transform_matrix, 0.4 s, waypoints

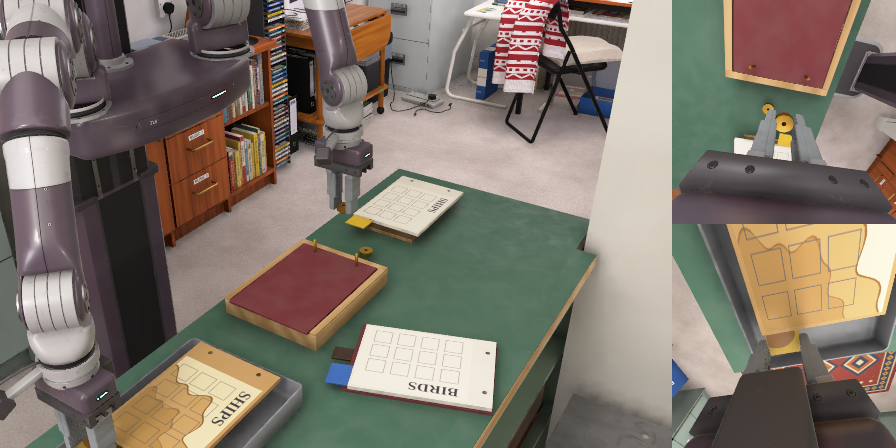R 434 -524 56, 1 0 -100, 100 1 1, 43. L 421 86 121, 1 0 -100, -100 0 -1, 24. Base. Camera 1049 -891 747, -48 72 -50, 84 55 -1
right matrix: -0.013 1.000 0.005 0.434 1.000 0.013 0.003 -0.524 0.003 0.005 -1.000 0.056; gripper: 0.043
left matrix: 0.004 -1.000 0.005 0.421 -1.000 -0.004 -0.004 0.086 0.004 -0.005 -1.000 0.121; gripper: 0.024
base: 0.000 0.000 0.000

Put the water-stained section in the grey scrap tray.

right matrix: -0.020 1.000 0.010 0.437 1.000 0.020 0.007 -0.525 0.007 0.011 -1.000 0.020; gripper: 0.033
left gripper: 0.000
